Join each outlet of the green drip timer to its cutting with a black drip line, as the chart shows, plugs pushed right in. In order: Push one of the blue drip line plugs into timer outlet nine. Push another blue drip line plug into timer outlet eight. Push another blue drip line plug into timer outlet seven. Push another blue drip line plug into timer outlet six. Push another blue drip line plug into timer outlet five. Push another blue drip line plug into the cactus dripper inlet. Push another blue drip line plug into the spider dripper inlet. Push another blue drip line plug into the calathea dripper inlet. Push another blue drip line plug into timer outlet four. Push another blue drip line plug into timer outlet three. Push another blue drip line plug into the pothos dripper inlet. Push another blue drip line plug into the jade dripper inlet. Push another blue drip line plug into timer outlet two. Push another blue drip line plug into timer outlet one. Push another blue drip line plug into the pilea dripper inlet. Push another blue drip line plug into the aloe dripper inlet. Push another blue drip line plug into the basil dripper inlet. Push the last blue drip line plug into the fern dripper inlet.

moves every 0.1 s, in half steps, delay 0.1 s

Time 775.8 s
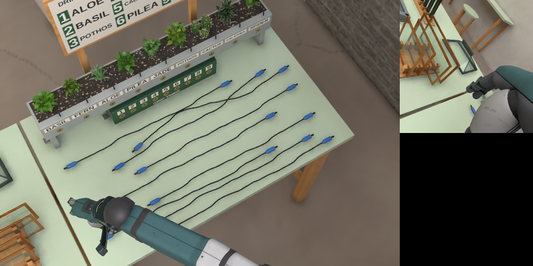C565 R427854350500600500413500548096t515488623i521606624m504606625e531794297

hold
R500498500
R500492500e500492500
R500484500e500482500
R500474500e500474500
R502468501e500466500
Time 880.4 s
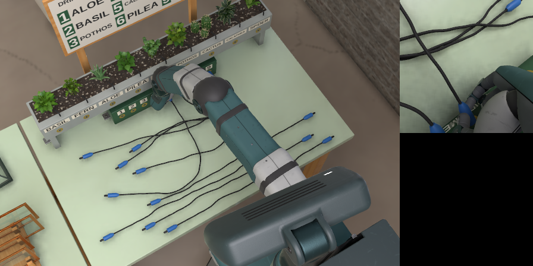C565 R471912476530574560435562456001t519537605i519559608m506546563e506791409

R501498498500502500500t500497501i499503500
R499488484500508504500t500495502i499505500
R494474466500518509500t499493501i499507500m500499505
R482456440499532515500t499493501i499505500m500498507
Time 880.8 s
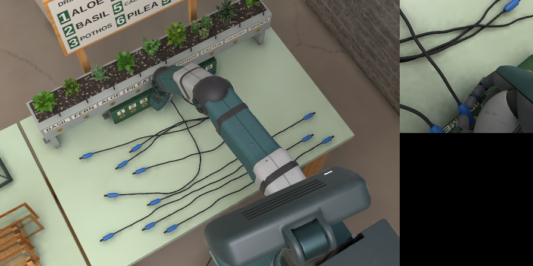C565 R471910474531574559432561459007t519533607i519563608m506546563e506785408

R472446418499544522500m500498507
R468442408496552527500t499498500m500499507
R466442404494556531500t499499499
R463446405492556531500
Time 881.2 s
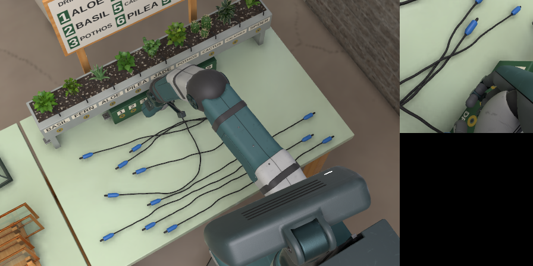C565 R467901459535579549416550480013t518527607i518567608m506543571e503771403

R462452407489554532500
R458460416488554534500m500500501
R453468427485554537500
R445480439483552536500
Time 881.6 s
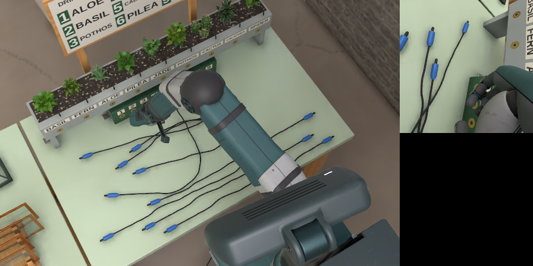C565 R458891439530590530405527514014t517527606i518567608m506543574e500757393

R437492450480550537500
R430506465478550536500
R424518478478550538500
R417530489478548538500
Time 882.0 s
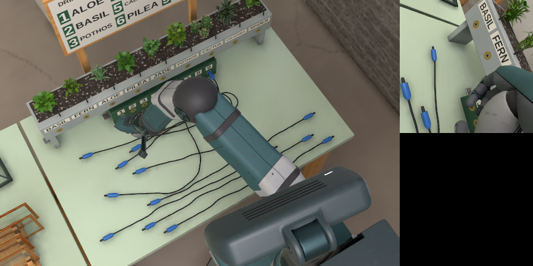C565 R443890428509599507414505551014t517527606i518567608m506543574e494758388

R412542498476546537500
R412550503473546538500
R418556505473546538500
R432560503477540535500
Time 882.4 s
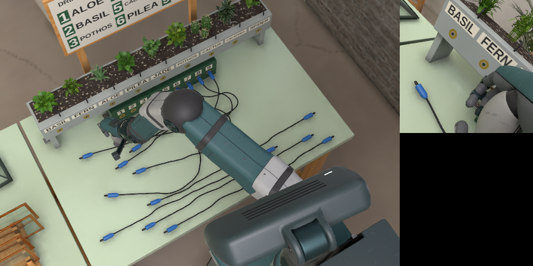C565 R424899427482598490437496577014t517527606i518567608m506543574e488774388

R446562501479534530500
R464560501484526525500
R478552501486520520500
R491532500492512512500
